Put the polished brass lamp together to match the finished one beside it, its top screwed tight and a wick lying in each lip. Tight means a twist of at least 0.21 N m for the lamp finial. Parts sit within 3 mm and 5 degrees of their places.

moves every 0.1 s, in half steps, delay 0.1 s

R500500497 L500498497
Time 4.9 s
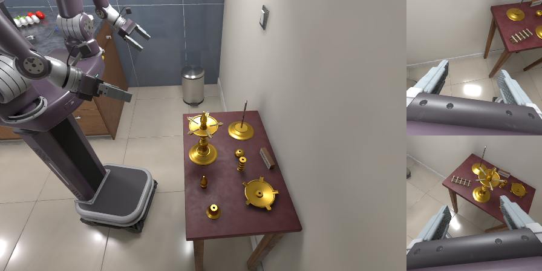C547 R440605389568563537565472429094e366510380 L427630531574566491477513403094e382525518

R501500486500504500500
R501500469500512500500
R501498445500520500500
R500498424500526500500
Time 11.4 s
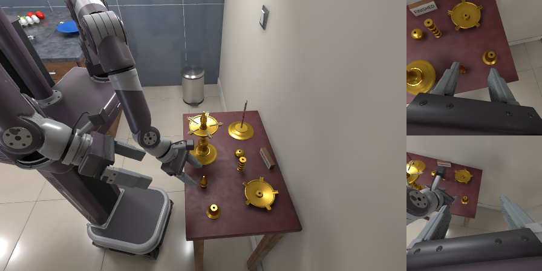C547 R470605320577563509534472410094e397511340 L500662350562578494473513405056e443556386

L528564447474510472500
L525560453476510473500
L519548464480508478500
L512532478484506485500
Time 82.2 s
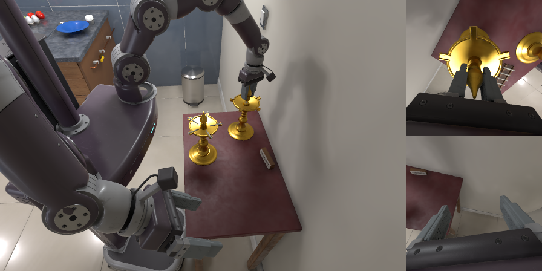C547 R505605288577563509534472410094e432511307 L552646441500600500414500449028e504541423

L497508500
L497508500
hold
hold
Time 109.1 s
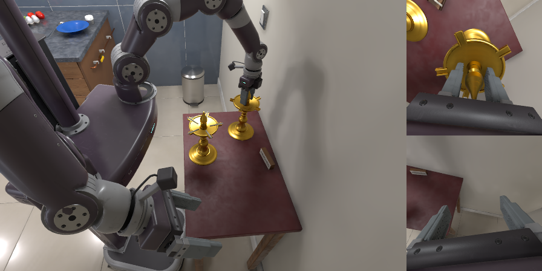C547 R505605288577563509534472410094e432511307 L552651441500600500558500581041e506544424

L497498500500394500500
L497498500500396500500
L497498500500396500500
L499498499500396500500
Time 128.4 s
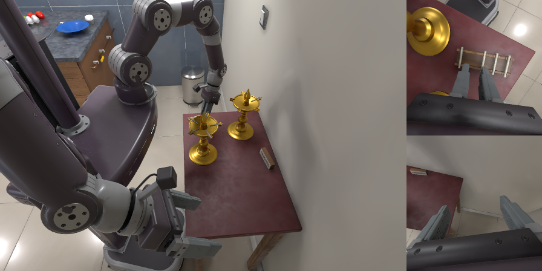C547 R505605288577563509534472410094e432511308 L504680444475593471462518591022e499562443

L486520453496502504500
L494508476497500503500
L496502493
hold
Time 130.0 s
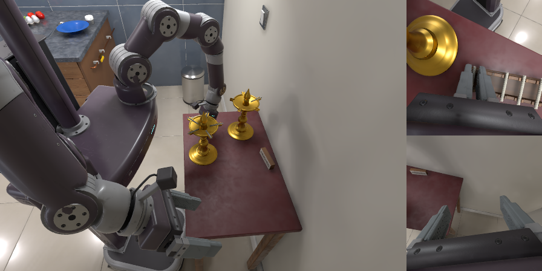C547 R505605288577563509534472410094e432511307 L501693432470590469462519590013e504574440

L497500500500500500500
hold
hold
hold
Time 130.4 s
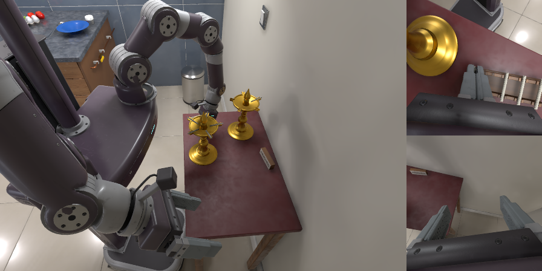C547 R505605288577563509534472410094e432511307 L501693432471590468462519590005e503574440

L500476500
L500452503501502499500
L501432516502510496500
L502422528502520493500
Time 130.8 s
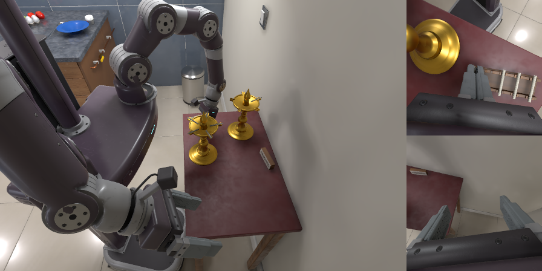C547 R505605288577563509534472410094e432511307 L501687433472591470464519591005e502569439

L505420538502526493500
L508426541503528492500
L516428532503530492500
L523430517505532490500
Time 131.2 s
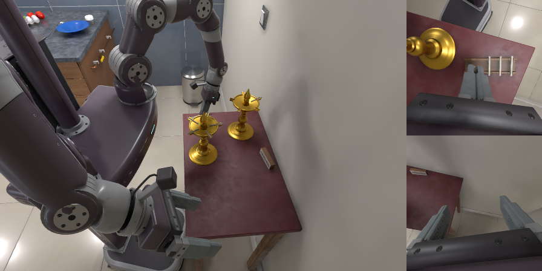C547 R505605288577563509534472410094e432511307 L503671441473594477483519597005e497555438

L536432494506532492500
L545434472506530492500
L553438454506530492500
L560440445507530490500
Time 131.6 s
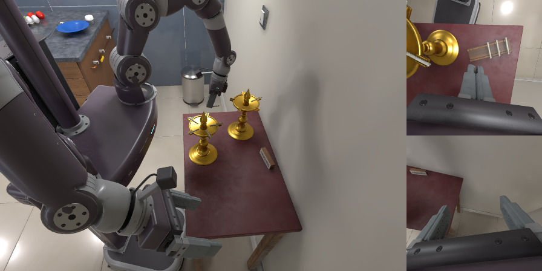C547 R505605288577563509533472410094e432511307 L512656439476596487507515599005e495543430

L564440439507532490500
L564440439506532489500
L565448446505532490500
L568456456503532489500
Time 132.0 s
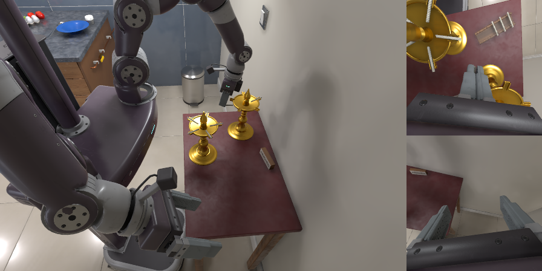C547 R505605288577563509533472410094e432511307 L525644427481598499531507595005e494535416

L571470470502534490500
L570482487502536490500
L571498506500536489500
L571512521499536490500
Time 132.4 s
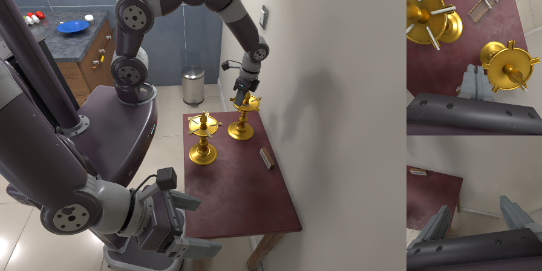C547 R505605288577563509534472410094e432511307 L541639422488599505555502584005e497534410

L569528540498534491500
L564538549499532493500
L548534546499524493500
L528526534500516494500
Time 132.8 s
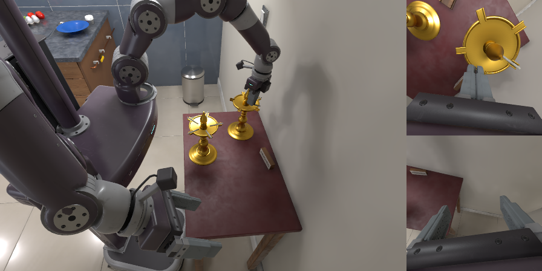C547 R505605288577563509534472410094e432511307 L555645430493600505573501568005e506542414

L512512519500508497500
hold
hold
hold
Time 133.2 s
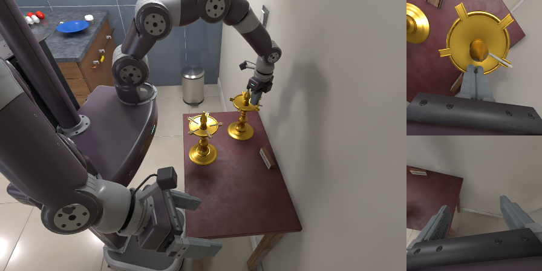C547 R505605288577563509534472410094e432511307 L558647433495600505577500564005e508546417

L494510505
L491520508
L493522507
L494516503
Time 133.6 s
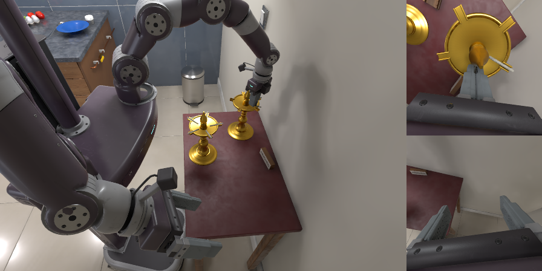C547 R505605288577563509534472410094e432511307 L557650434495600505577500564005e509547417

hold
L497500500
hold
hold
L499498499500500500510
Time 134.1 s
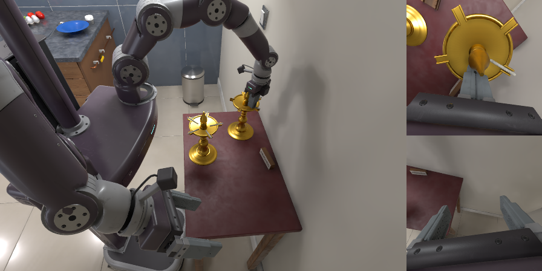C547 R505605288577563509534472410094e432511307 L557652435495600505577500564005e509549418

L499498499500500500506
hold
hold
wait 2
L499474499
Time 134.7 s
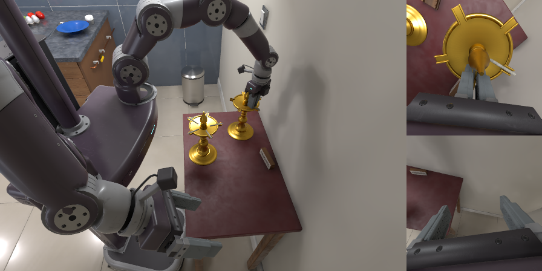C547 R505605288577563509534472410094e432511307 L557652435495600505577500564011e509549418

L500452494
L505440482496492496500
L510440472492484491511
L510450469486478488500
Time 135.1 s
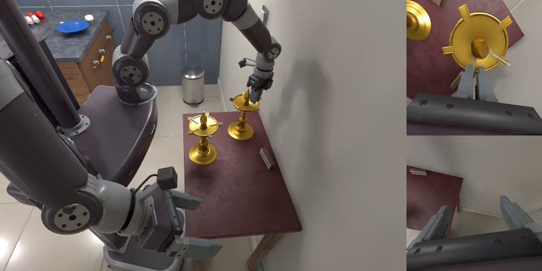C547 R505605288577563509534472410094e432511307 L558643432498600503574500567015e507544417

L508460473484474485500
L505466476485470484500
L504468478487470482500
L497470479488470484500
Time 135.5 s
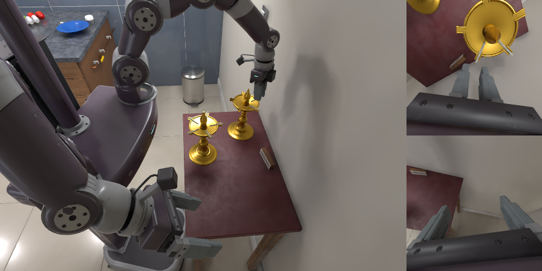C547 R505605288577563509534472410094e432511307 L560634427510599494559499581022e501537416

L486470485489468485500
L465478500493466493500
L440490517499468501500
L418502532504472510500
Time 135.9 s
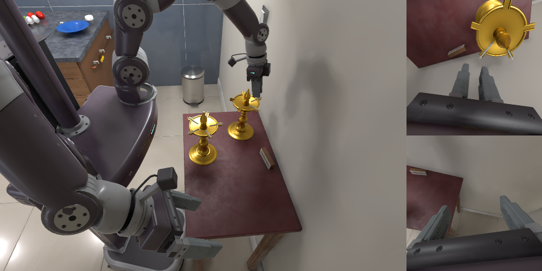C547 R505605288577563509534472410094e432511307 L555629425520598492538500593022e493531415

L403512543506476519500
L399522547506476524500
L400532545505476526500
L403546540505474526500
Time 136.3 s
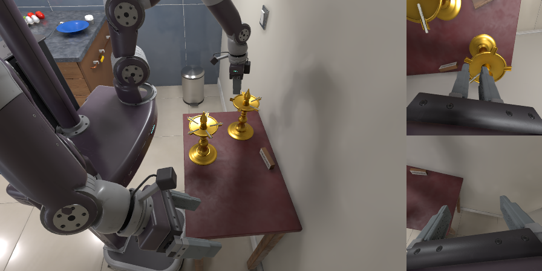C547 R505605288577563509534472410094e432511307 L535633434508600498519500598022e485527416

L409560534503472524500
L422572528503472521500
L431582522502474520500
L440590517501474518500
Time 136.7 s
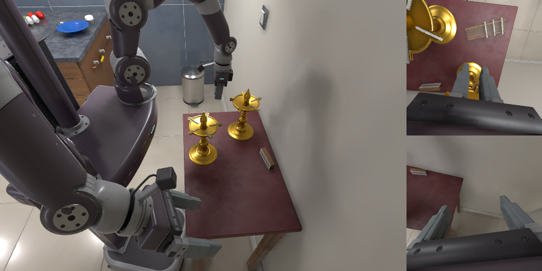C547 R505605288577563509534472410094e432511307 L517647440492600499498501600022e487530422

L447594513499474517500
L447594510499474517500
L447596510499474517500
L450594511498474515500
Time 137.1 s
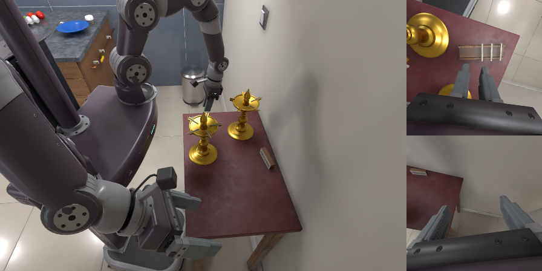C547 R505605288577563509534472410094e432511307 L506667443480598495479501598022e494544430

L453588508497476514500
L462570505498482510500
L473548503498488507500
L486522502500494503500
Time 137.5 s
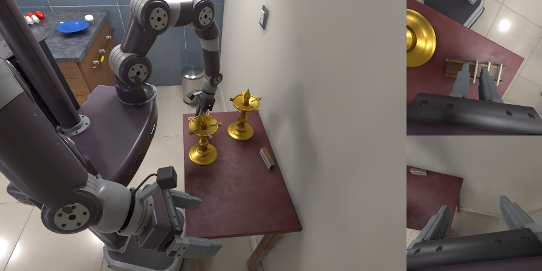C547 R505605288577563509534472410094e432511307 L497684445472595488463501593022e499560439

Re501500499 L494506500e494508497
hold
hold
L499512501500500500491
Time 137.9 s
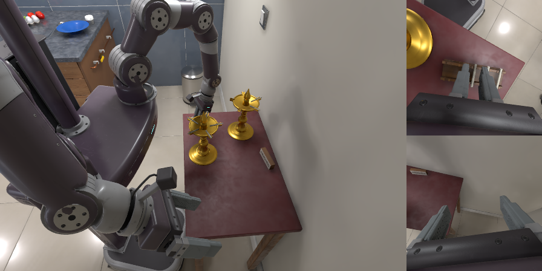C547 R505605288577563509534472410094e432511307 L496686445472595488462500592022e498564440

L496526504
L494528503
L497524503
L497520500
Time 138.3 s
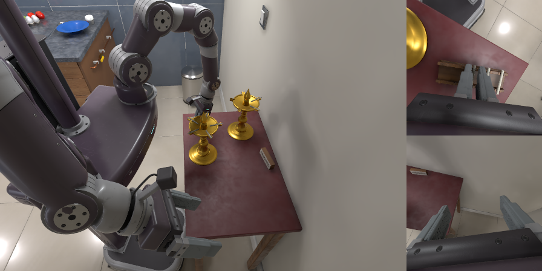C547 R505605288577563509534472410094e432511307 L495691446471595488461500592013e499568442

L499516499
hold
hold
hold
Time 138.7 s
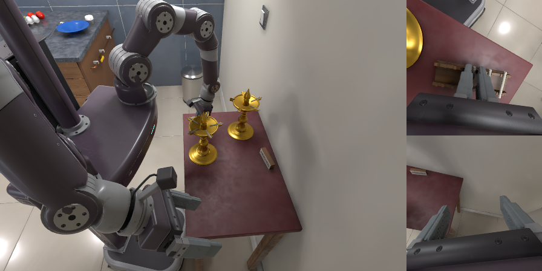C547 R505605288577563509534472410094e432511307 L495694446472595488462500592013e499571442

L499498499500500500487
hold
hold
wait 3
L500476500
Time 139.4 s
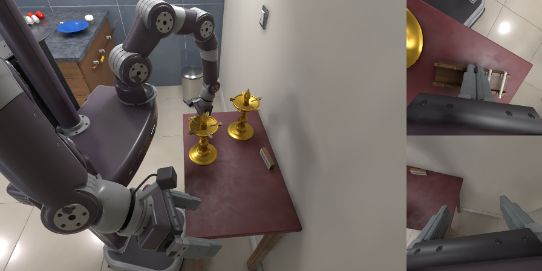C547 R505605288577563509534472410094e432511307 L495694446471595488462500592005e499571442

L503452500501498499500
L513428505501488499500
L525414510501480499500
L536408516500472497500
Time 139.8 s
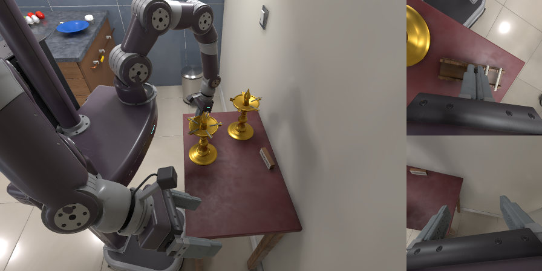C547 R505605288577563509534472410094e432511307 L497685446473596488458500591005e497563441

L542406519500466497500
L546406520500464497500
L549408521502464496500
L552416518502462496500
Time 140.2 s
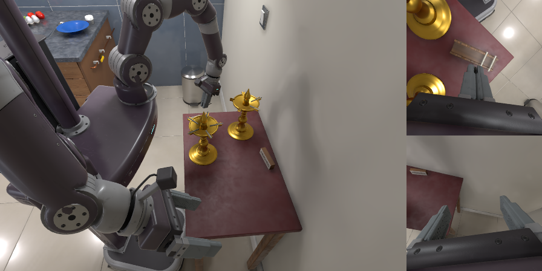C547 R505605288577563509534472410094e432511307 L506665450479596484439500579005e493548439

L550426514503462497500
L555440509504462496500
L558452507504464496500
L558464504504464496500
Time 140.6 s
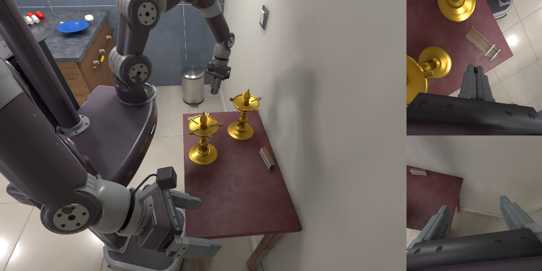C547 R505605288577563509534472410094e432511307 L517649454486597482419500559005e490540436

L558476501504462496500
L558486498504462496500
L561492496506464497500
L561500493506464497500
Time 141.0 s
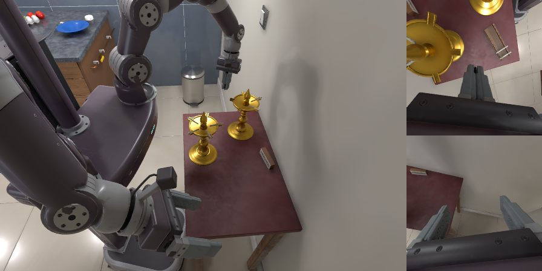C547 R505605288577563509534472410094e432511307 L530644455493598483406500534005e493539435

L561506490507464496500
L560514488507464496500
L557516488507468499500
L543514491506474497500
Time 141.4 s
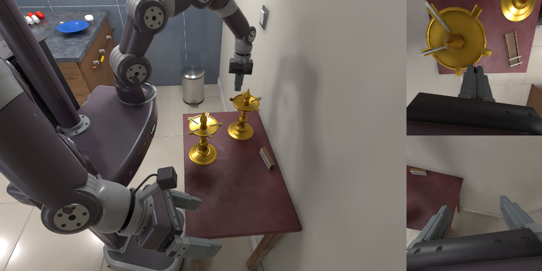C547 R505605288577563509534472410094e432511307 L543645453498599487400499507005e499543433

L529512493504482499500
L513504496501492499500
hold
L499498499
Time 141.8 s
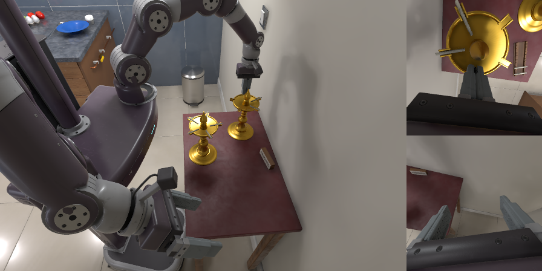C547 R505605288577563509534472410094e432511307 L551648452500599489400499494005e503547432

hold
L497500497
L496508493
L498518489500498500500
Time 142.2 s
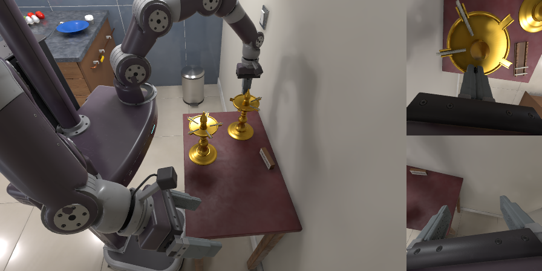C547 R505605288577563509534472410094e432511307 L551648451501599489400500494005e503547432

L499520490
L497516494
L497508497
hold
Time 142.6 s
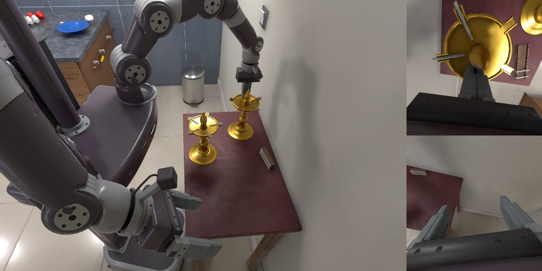C547 R505605288577563509534472410094e432511307 L551652450501599489400500493005e505549431

hold
L497498500501500499510
L497498500500500500506
L499498499500500500500
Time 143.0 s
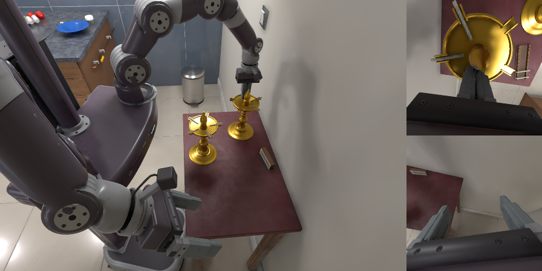C547 R505605288577563509534472410094e432511307 L551653450501599490400500493015e505549431

hold
hold
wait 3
L496474501
L494452505
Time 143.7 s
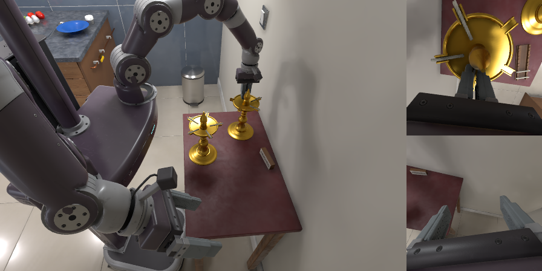C547 R505605288577563509534472410094e432511307 L551653450501599489400500493011e505549431

L478448515490490498500
L457460524479478498511
L439480526468468494500
L427498518462460491500
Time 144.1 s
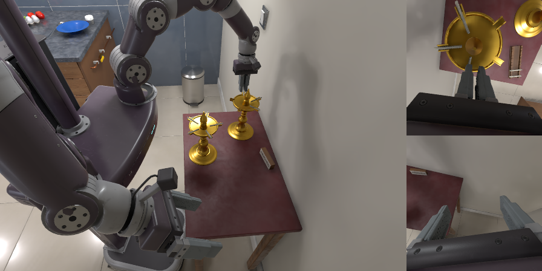C547 R505605288577563509534472410094e432511307 L546644453503598483401500485021e499543434

L428512507462452488500
L432522497465448486500
L440530490472448485500
L443534485477446483500
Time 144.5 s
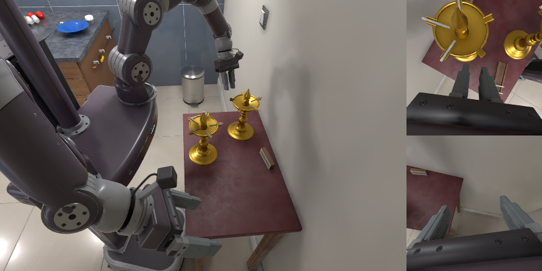C547 R505605288577563509534472410094e432511307 L532646455522589461412500452022e487543444

L446538482480444481500
L447542484482444481500
L450544489487442482500
L452546495491440484500
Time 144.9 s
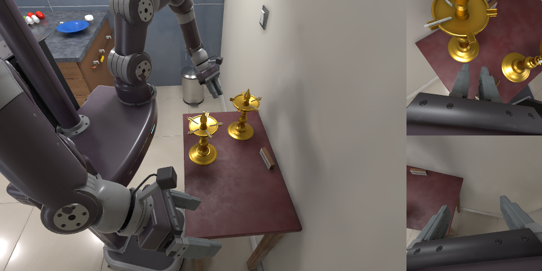C547 R505605288577563509534472410094e432511307 L520655451550578462439500421022e476547448

L455552501495440488500
L457556507499438493500
L460560512500436497500
L462562518500436503500
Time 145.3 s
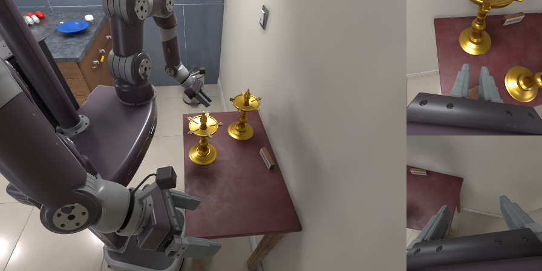C547 R504605288577563509534472410094e432511307 L510666451569571486480500402022e466557449

Re501500499 L465564521500438508500e506550497
Re503500497 L468562521501442513500e524546508
Re503500497 L477550519500456511500e528538504
L485534514500470508500
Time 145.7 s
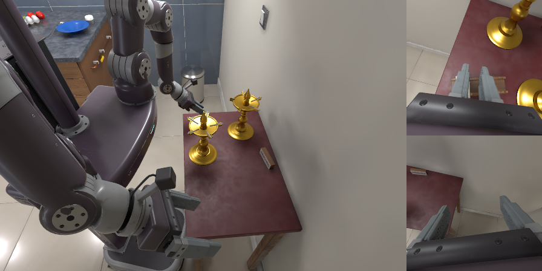C547 R504605288577563509534472410094e432511307 L502680455565574516525499403022e465568449

L493516507501484504500
L499502501501494501500
hold
hold
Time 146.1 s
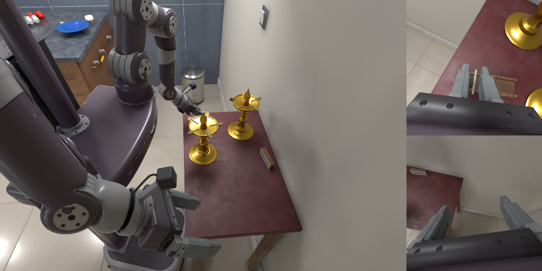C547 R505605288577563509534472410094e433511307 L500685457559576525539500408022e468572448

L503498500
hold
L503506497500500500491
L507520493
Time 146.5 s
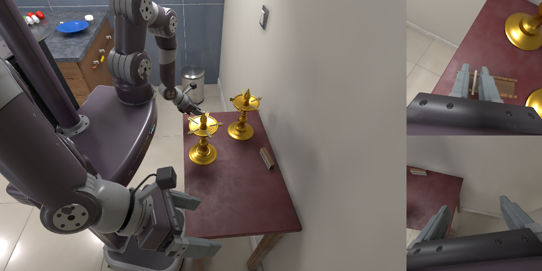C547 R504605288577563509534472410094e433511307 L500685457559577525539500408022e468571448

L509526492
L505524493
L502520496
L500518497
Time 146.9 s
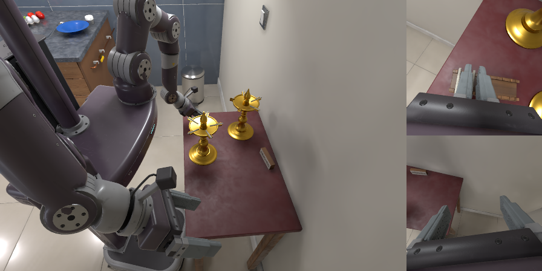C547 R505605288577563509534472410094e433511307 L501690456559577525539500408013e470577448

L500512497
hold
L499500499
L499500499500500500487
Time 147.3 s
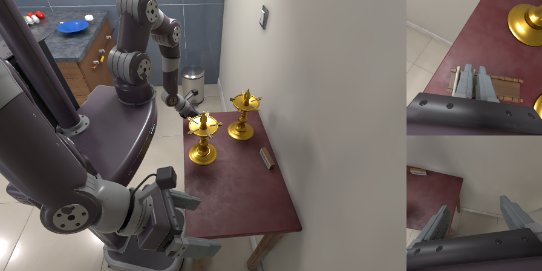C547 R504605288577563509534472410094e433511307 L502693456559577525539500408013e471580448

hold
L500498500
hold
hold
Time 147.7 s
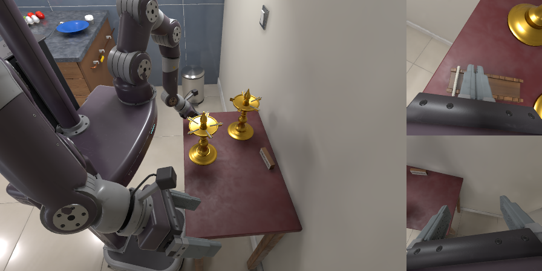C547 R504605288577563509534472410094e433511307 L502693456559577525539500408005e471580448

hold
hold
hold
L501500499
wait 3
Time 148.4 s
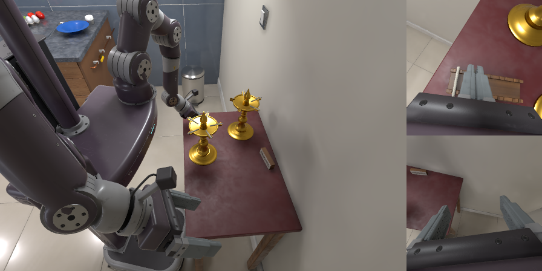C547 R504605288577563509534472410094e433511307 L502693456559577525539500408005e471580448

L500476497
L503450497500502500500
L514428495499508501500
L527416491498516504500
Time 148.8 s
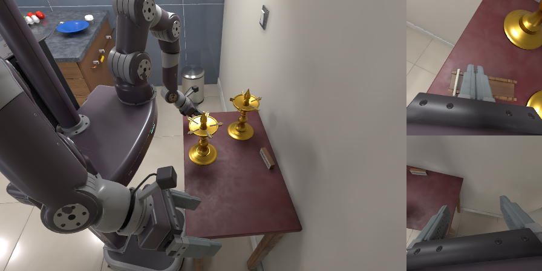C547 R505605288577563509533472410094e433511307 L502686455559577524538500407005e471575447

L542408489498522504500
L547406486498526504500
L552406485497528506500
L552406485497528506500
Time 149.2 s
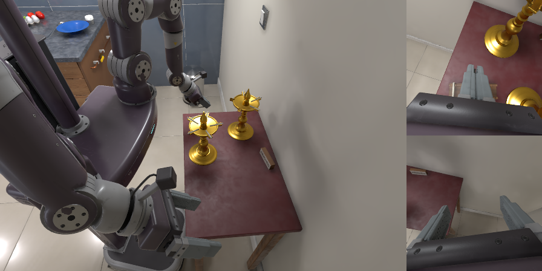C547 R505605288577563509533472410094e433511307 L511667453559579514522501403005e473554441

L552408485497528506500
L555412483498530507500
L567426479498534510500
L579448474500534511500
